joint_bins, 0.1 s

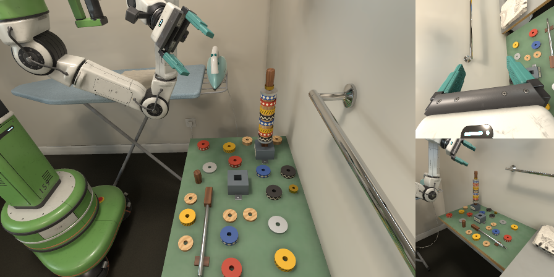R joints -9 48 2 121 -51 -108 -113, 822 -138 475, 63 -65 -43, -63 -10 -77, 94. Torso joints 386. Base. Camera 904 -669 640, -11 78 -62, 99 7 -9

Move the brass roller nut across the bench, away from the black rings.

138 125 111 131 145 129 122 255 128 128 128 128
